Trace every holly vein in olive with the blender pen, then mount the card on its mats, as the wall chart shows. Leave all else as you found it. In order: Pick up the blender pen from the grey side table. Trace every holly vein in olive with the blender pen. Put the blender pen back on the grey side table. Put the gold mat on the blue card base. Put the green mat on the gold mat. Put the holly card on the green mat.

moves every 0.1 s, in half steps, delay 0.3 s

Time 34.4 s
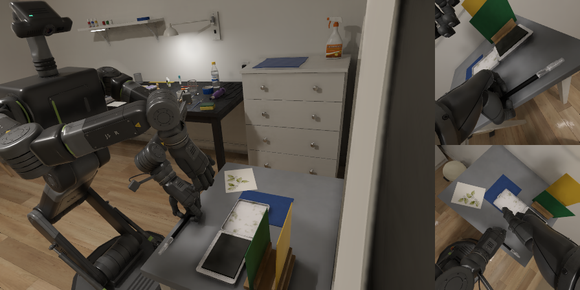C527 R470598403455581537582554482000t565596580i523581605m505584611r487579606l468569591e394557380 L464642409500600500411500546012t517472607i518434608m506456575r490460566l479461560e449589500

hold
Li499499500
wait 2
Lt500499500
L498498501t500495500i500505501
hold
Li500505500
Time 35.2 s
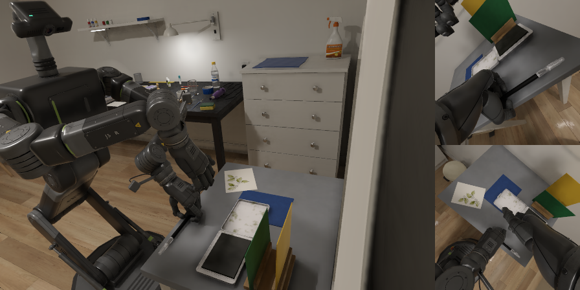C527 R470598403455581537582554482000t565596580i523581605m505584611r487579606l468569591e394557380 L464642409500600500411500546012t517472607i517434607m506456575r490460566l479461560e449589500

Li501506500
hold
Lt501498500i501505500
Lt500497500i500505500
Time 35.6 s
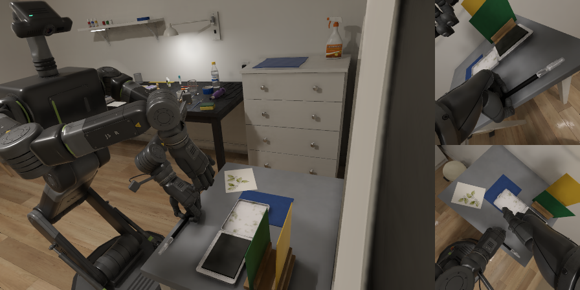C527 R470598403455581537582554482000t565596580i523581605m505584611r487579606l468569591e394557380 L464642409500600500411500546005t517468607i518438608m506456575r490460566l479461560e449589500

Lt500499500i500501500
Lt500499498i500502498m500500499r500500499l500500499
Lt501497497i501504497m500500497r500500497l500500497
L499500503l501500497
